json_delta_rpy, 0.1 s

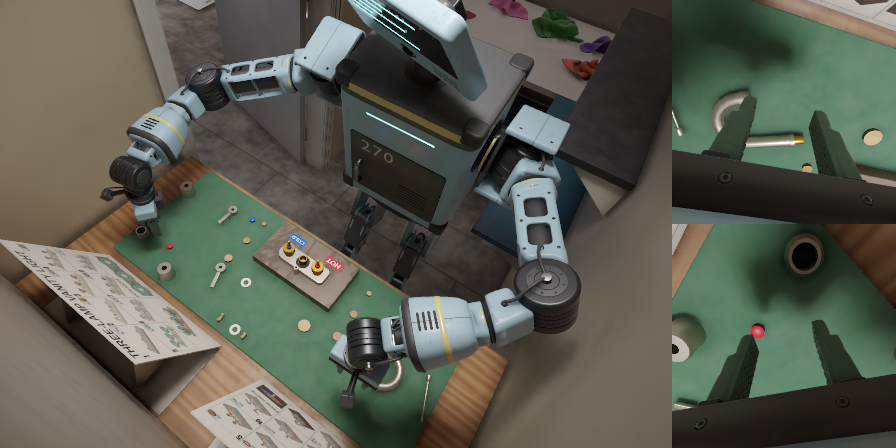R 487 -497 83, 0 1 -100, -59 -80 -1, 51. L 522 186 143, 0 0 -100, 4 -100 0, 50. Base. Camera 785 244 1058, -51 -29 -81, -57 82 7

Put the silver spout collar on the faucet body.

{"right": {"position": {"x": 6.0, "y": -15.0, "z": -6.6}, "rotation": {"roll": -0.3, "pitch": 0.0, "yaw": 0.0}}}
